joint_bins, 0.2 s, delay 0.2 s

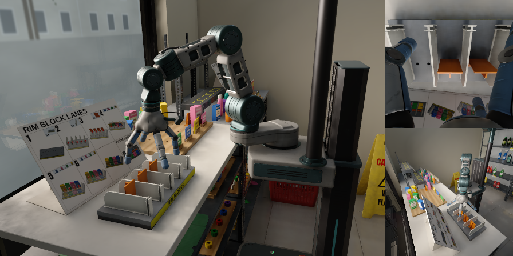R joints -37 -9 12 106 3 60 0, 455 359 993, 4 1 -100, 72 69 3, 152, tips 0 -85 158, 123 0 139, 0 86 158, -124 0 139. Torso joints 595. Base. Camera 5 1202 1395, 32 -89 -31, -94 -33 -4

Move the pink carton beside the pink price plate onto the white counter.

140 127 108 139 131 136 108 186 128 135 128 128 128 128 128 122 129 128 128 128 128 128 128 128
